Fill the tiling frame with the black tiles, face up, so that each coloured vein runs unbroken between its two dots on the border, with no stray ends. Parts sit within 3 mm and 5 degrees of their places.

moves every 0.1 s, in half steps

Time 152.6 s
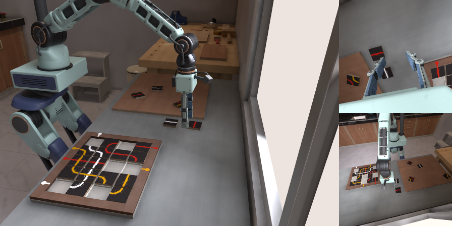C527 R521625486506600499474500403070e443514517

R548522585503502509500
R538528567503502508500
R530528549502500506500
R517524530
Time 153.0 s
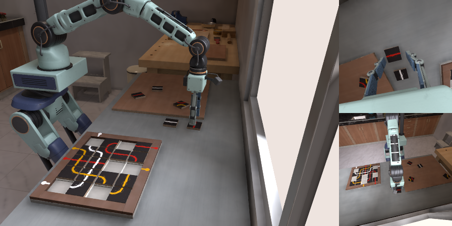C527 R529630499500600500473500404070e451524524

R509520514
R503510503
R500504500
hold
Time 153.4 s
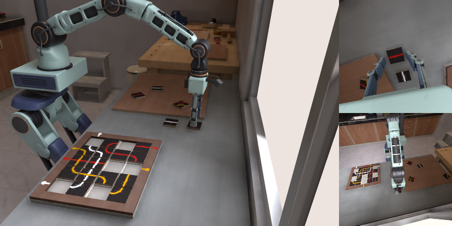C527 R529632500500600500473500404070e453526525

hold
hold
R500512500500502500500
R498522501
R498522501
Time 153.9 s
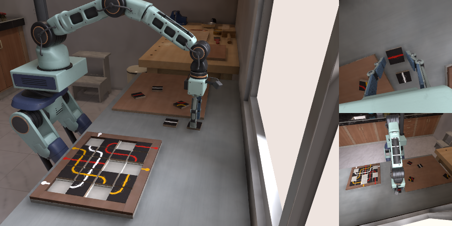C527 R529635500500600500472500404070e453527524

R500512500
R500506500
hold
R500500500500500500478
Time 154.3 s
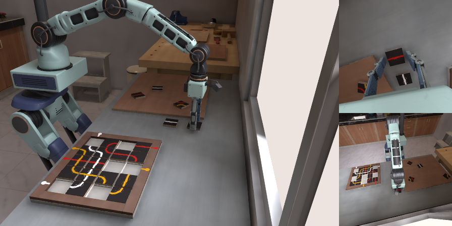C527 R529637500500600500472500404070e453528524

hold
hold
hold
hold
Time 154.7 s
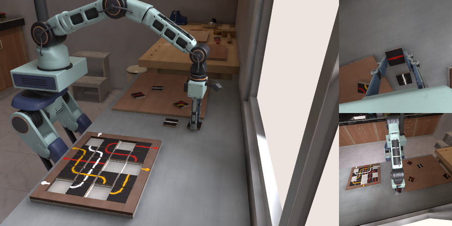C527 R529637500500600500472500404054e453528524

hold
R500500500500500500493
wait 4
R500486500500502500500
R497470499500506500500
R487456487500514500500
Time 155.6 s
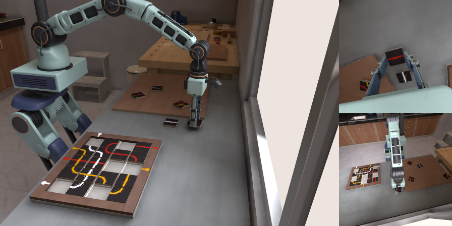C527 R528632500500600500469500405054e453526525

R474454473500522500500
R458458453500530500500
R443468439501534502500
R437476433501536502500
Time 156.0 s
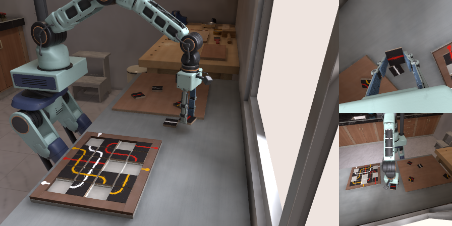C527 R518624489500600500449500414054e447516522

R434482432501538502500
R435486434500538500500
R434490432500536500500
R436492431499536503500
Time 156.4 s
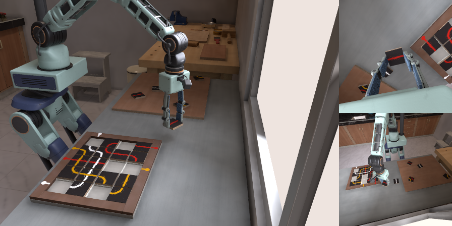C527 R504622474500600500427501432054e440509517

R436494431499536503500
R436496431500536500500
R434498432500536500500
R436498431500536500500
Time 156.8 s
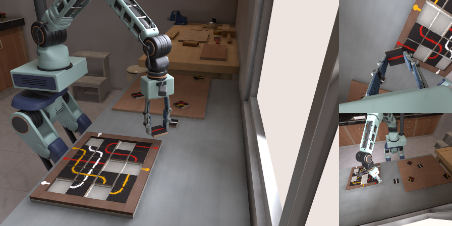C527 R490621460500600500411500455054e434506512

R436500431498538501500
R434502432498538501500
R434504432500536500500
R434508432500536500500
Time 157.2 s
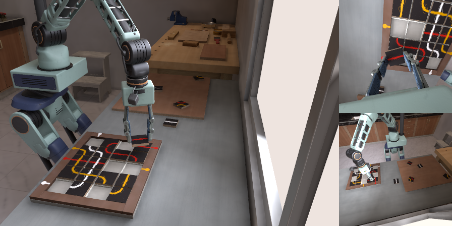C527 R475622444500600500402500482054e430506506

R437510433500536500500
R439512434498536501500
R445516438498536501500
R454520452500530500500
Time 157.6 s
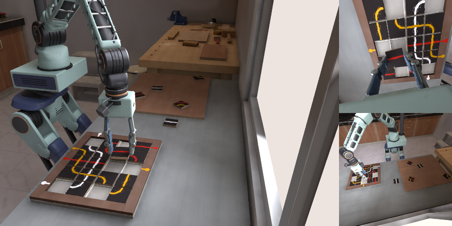C527 R462625431500600500400500509054e426509499

R464520464500524500500
R480518477498516501500
R492516490498508501500
hold
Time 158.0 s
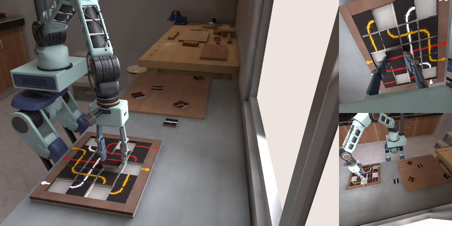C527 R458629427500600500402500519054e425512495

R500502500
hold
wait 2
R498508501502502499500
R498514501
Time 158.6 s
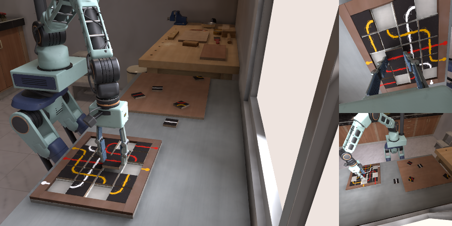C527 R458630427500600500402500519054e426513495

R500516500
R500512500
hold
R499502498
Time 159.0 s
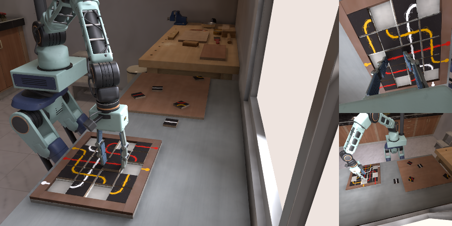C527 R458632427500600500402500519054e426514494

hold
R500500500
R500500500500500500510
hold
hold
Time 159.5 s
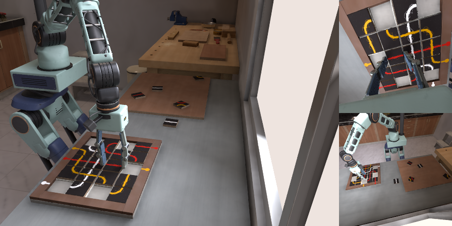C527 R458632427500600500402500519062e426515494

hold
hold
hold
R501484502500500500506
R500468506
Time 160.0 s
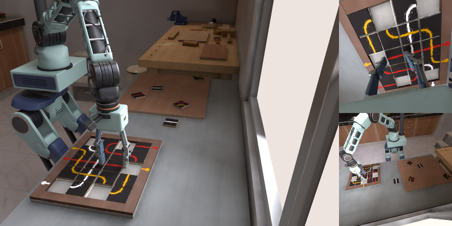C527 R458631427500600500402500519064e426514494

R504462530500498500500
R510468560
R517474585500498500500
R517480600501496502500
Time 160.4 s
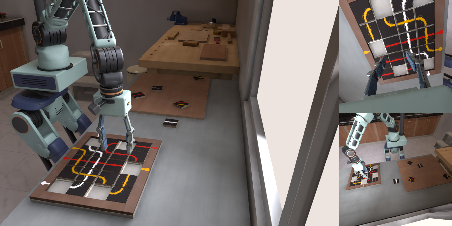C527 R460624438501600500402501518070e425504503

R515486607501496502500
R516490609
R518492608500498500500
R518492608500496500500
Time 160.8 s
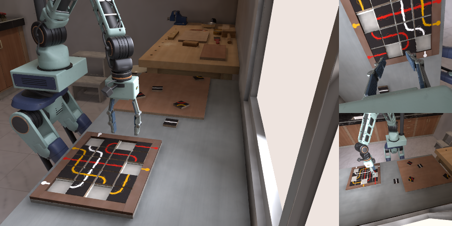C527 R464621461500600499401501516070e425494517

R518494608503496501500
R518496608
R518498608503498501500
R517496611500496500500
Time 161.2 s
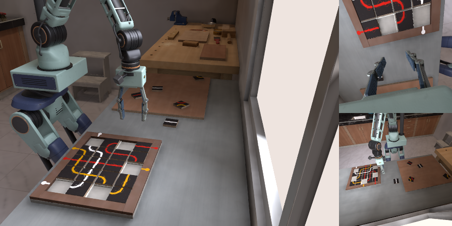C527 R468620485500600500401500514070e424488530

R518498608500496500500
R518500608
R517500606503496501500
R515500607
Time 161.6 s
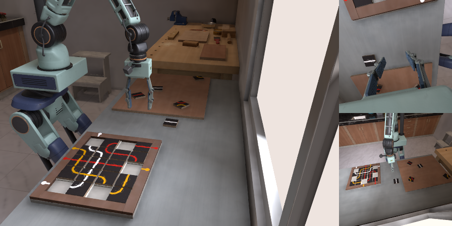C527 R472620508500600500401500511070e422485541

R518500608
R518502608500498500500
R518502608500496500500
R518502608502496499500
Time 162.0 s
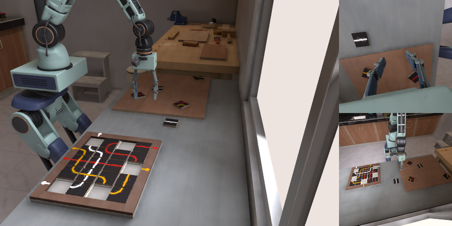C527 R476620532500600499400500509070e422484552

R518504608502496499500
R518506608500496500500
R518506608500496500500
R517508606
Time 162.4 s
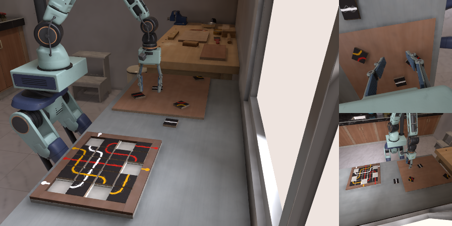C527 R481621556500600499400500506070e422485563

R517510606503498501500
R519512605502496499500
R517514604
R513516595500496500500
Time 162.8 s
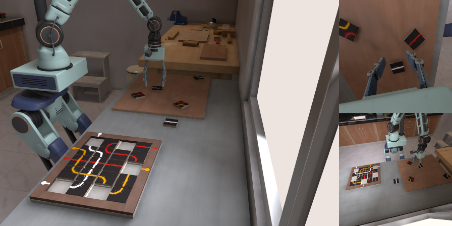C527 R485624579500600500400500504070e425489573

R512518578
R511520557502498499500
R506520536
R504516518
